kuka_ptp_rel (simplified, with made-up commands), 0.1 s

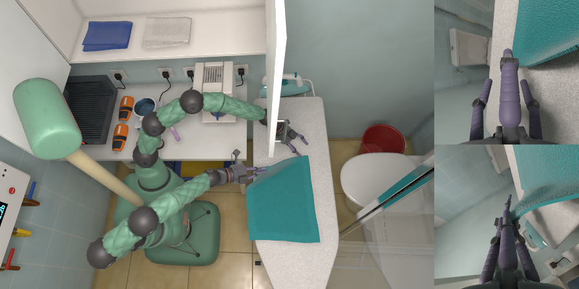R joints -37 -11 85 69 45 -37 35, 566 129 1033, 91 28 -31, -26 -21 -94, 7. L joints 14 26 28 68 36 23 -112, 744 263 959, 65 -33 -68, -72 -56 -41, 66. Torso joints 171. Camera 543 -349 2297, -13 43 -89, 99 5 -12

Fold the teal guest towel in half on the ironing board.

R: GRIP(0.0)
L: PTP_REL {A1 1.64, A2 0.80, A3 1.13, A4 -1.87, A5 4.45, A6 4.25, A7 -5.30}
